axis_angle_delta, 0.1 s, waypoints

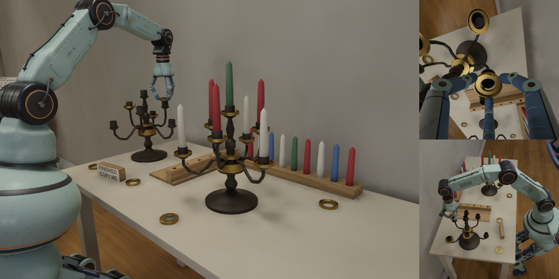R 575 4 984, -1 1 -100, 48 -88 -1, 48, tips 0 -32 146, 25 14 146, -31 18 146. Base. Camera -542 -919 1172, 82 51 -26, 52 -85 -3

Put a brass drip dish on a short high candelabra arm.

position: 0.0 0.0 -0.3; rotation: -0.64 0.76 0.12 0.2; gripper: 3.4; thumb: 0.0 0.7 -0.2; index: -0.8 -0.4 -0.3; middle: 0.9 -0.5 -0.3
base: 0.0 0.0 0.0
